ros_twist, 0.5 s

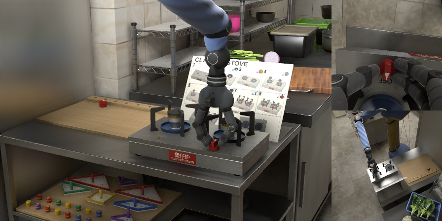R 206 -1000 884, -3 2 -100, 41 91 1, 24, tips 0 -24 176, 15 22 178, -15 23 178. Base. Camera -1323 -909 1450, 96 4 -29, 4 -100 -2

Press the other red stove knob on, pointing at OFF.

twist: {linear: {x: 0.000, y: 0.006, z: 0.039}, angular: {x: 0.00, y: 0.00, z: 0.00}}
gripper: {position: 0.028}
thumb: {thumb_x: 0.000, thumb_y: -0.004, thumb_z: 0.000}
index: {index_x: 0.000, index_y: 0.004, index_z: 0.000}
middle: {middle_x: 0.000, middle_y: 0.004, middle_z: 0.000}
cmd_vel: {linear: {x: 0.000, y: 0.000}, angular: {z: 0.000}}
